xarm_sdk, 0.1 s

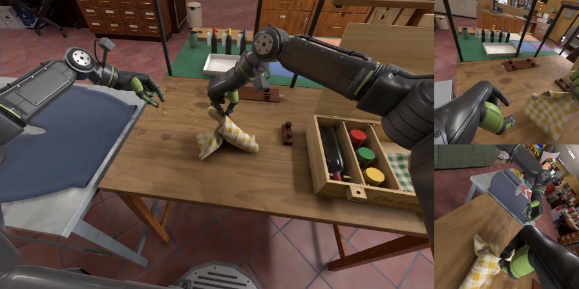R 532 61 161, 7 0 -100, -3 100 -1, 0, tips 14 30 124, 18 43 123, 6 45 62, -10 43 56, -22 42 51. L 575 275 147, -23 -68 -70, -97 14 17, 11, tips 15 -28 124, 15 -65 125, 6 -44 74, -10 -40 66, -21 -39 59. Base. Head 8 50. Camera 100 13 533, 63 9 -77, 14 -99 0
right.set_servo_cartesian([532.0, 61.2, 161.4, -179.7, 3.8, -178.5])
right.set_gripper_position(0)
right.move_thumb(14.4, 30.1, 123.6)
right.move_index(18.0, 43.0, 122.8)
right.move_middle(6.5, 45.0, 62.4)
right.move_ring(-10.1, 43.1, 55.9)
right.move_little(-22.0, 41.6, 51.1)
left.set_servo_cartesian([575.1, 274.9, 147.0, 165.9, -44.1, -88.5])
left.set_gripper_position(98)
left.move_thumb(15.0, -28.3, 124.2)
left.move_index(15.4, -65.1, 125.2)
left.move_middle(6.5, -43.6, 74.0)
left.move_ring(-9.9, -40.4, 66.2)
left.move_little(-21.2, -39.3, 59.3)
base.move(0.0, 0.0, 0.0)
head.move(8.1, 50.0)

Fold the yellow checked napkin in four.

right.set_servo_cartesian([525.5, 57.0, 183.3, -179.3, 6.3, -173.5])
right.move_thumb(17.0, 47.7, 118.1)
right.move_index(21.6, 28.2, 114.6)
right.move_middle(6.5, 45.0, 62.3)
right.move_ring(-10.3, 43.3, 55.8)
right.move_little(-21.3, 40.8, 51.4)
left.set_servo_cartesian([572.7, 272.9, 152.9, 166.9, -46.1, -89.2])
left.set_gripper_position(99)
left.move_thumb(15.1, -28.2, 124.2)
left.move_index(15.3, -65.4, 125.2)
left.move_middle(6.4, -43.6, 73.5)
left.move_ring(-10.0, -40.8, 65.6)
left.move_little(-20.7, -39.5, 59.3)
